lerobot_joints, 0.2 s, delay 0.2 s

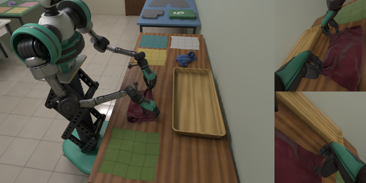R joints 16 13 -34 85 -1 -57 33, 506 -85 813, 3 0 -100, 100 7 3, 42, tips 14 19 124, 21 75 125, 0 77 125, -13 75 122, -28 77 109. L joints 14 26 -26 93 40 -59 -19, 472 127 847, -1 0 -100, -75 66 0, 0, tips 14 -47 122, 21 -55 125, 4 -56 125, -13 -51 122, -28 -53 110. Torso joints 380. Base. Camera 575 -858 1680, -14 74 -66, 99 15 -3
{"right_j1.pos": 15.7, "right_j2.pos": 12.7, "right_j3.pos": -33.5, "right_j4.pos": 84.7, "right_j5.pos": -1.4, "right_j6.pos": -56.7, "right_j7.pos": 33.1, "right_grip.pos": 44, "right_thumb_x.pos": 14.3, "right_thumb_y.pos": 18.7, "right_thumb_z.pos": 124.2, "right_index_x.pos": 21.0, "right_index_y.pos": 75.0, "right_index_z.pos": 125.2, "right_middle_x.pos": 0.0, "right_middle_y.pos": 77.3, "right_middle_z.pos": 124.9, "right_ring_x.pos": -12.5, "right_ring_y.pos": 75.3, "right_ring_z.pos": 121.6, "right_little_x.pos": -27.5, "right_little_y.pos": 77.2, "right_little_z.pos": 109.4, "left_j1.pos": 14.0, "left_j2.pos": 25.5, "left_j3.pos": -26.4, "left_j4.pos": 93.3, "left_j5.pos": 40.0, "left_j6.pos": -58.5, "left_j7.pos": -19.3, "left_grip.pos": 0, "left_thumb_x.pos": 14.0, "left_thumb_y.pos": -46.7, "left_thumb_z.pos": 121.6, "left_index_x.pos": 20.7, "left_index_y.pos": -55.1, "left_index_z.pos": 124.8, "left_middle_x.pos": 4.2, "left_middle_y.pos": -56.4, "left_middle_z.pos": 124.9, "left_ring_x.pos": -12.7, "left_ring_y.pos": -51.1, "left_ring_z.pos": 121.8, "left_little_x.pos": -27.5, "left_little_y.pos": -53.4, "left_little_z.pos": 109.6, "t1.pos": 379.6, "forward.pos": 0.0, "left.pos": 0.0, "turn_left.pos": 0.0}

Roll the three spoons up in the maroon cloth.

{"right_j1.pos": 16.5, "right_j2.pos": 13.4, "right_j3.pos": -35.4, "right_j4.pos": 82.6, "right_j5.pos": -1.4, "right_j6.pos": -54.8, "right_j7.pos": 35.2, "right_grip.pos": 44, "right_thumb_x.pos": 13.7, "right_thumb_y.pos": 18.5, "right_thumb_z.pos": 124.2, "right_index_x.pos": 21.5, "right_index_y.pos": 74.6, "right_index_z.pos": 125.7, "right_middle_x.pos": -0.7, "right_middle_y.pos": 77.5, "right_middle_z.pos": 124.9, "right_ring_x.pos": -12.4, "right_ring_y.pos": 75.0, "right_ring_z.pos": 121.6, "right_little_x.pos": -27.4, "right_little_y.pos": 76.6, "right_little_z.pos": 109.4, "left_j1.pos": 14.0, "left_j2.pos": 25.6, "left_j3.pos": -26.4, "left_j4.pos": 93.3, "left_j5.pos": 40.1, "left_j6.pos": -58.6, "left_j7.pos": -19.3, "left_grip.pos": 0, "left_thumb_x.pos": 18.1, "left_thumb_y.pos": -65.8, "left_thumb_z.pos": 111.6, "left_index_x.pos": 19.8, "left_index_y.pos": -41.2, "left_index_z.pos": 118.8, "left_middle_x.pos": 4.8, "left_middle_y.pos": -49.5, "left_middle_z.pos": 121.6, "left_ring_x.pos": -12.7, "left_ring_y.pos": -51.0, "left_ring_z.pos": 121.8, "left_little_x.pos": -27.5, "left_little_y.pos": -53.3, "left_little_z.pos": 109.6, "t1.pos": 379.3, "forward.pos": 0.0, "left.pos": 0.0, "turn_left.pos": 0.0}
